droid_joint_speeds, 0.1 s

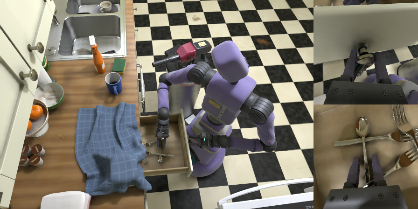R joints 15 49 -29 119 -139 50 6, 385 -134 22, 57 41 -71, 58 -81 0, 22. L joints 2 38 -44 130 -146 33 -14, 264 -24 31, 41 -80 -44, -89 -45 0, 32. Torso joints 260. Camera 740 97 1155, -41 -31 -86, -64 77 2

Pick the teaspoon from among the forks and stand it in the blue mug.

[-0.02, -0.01, -0.01, -0.05, 0.00, -0.05, -0.03, 0.68, 0.00, 0.00, 0.00, 0.00, 0.00, 0.00, 0.00, 1.00, 0.000]
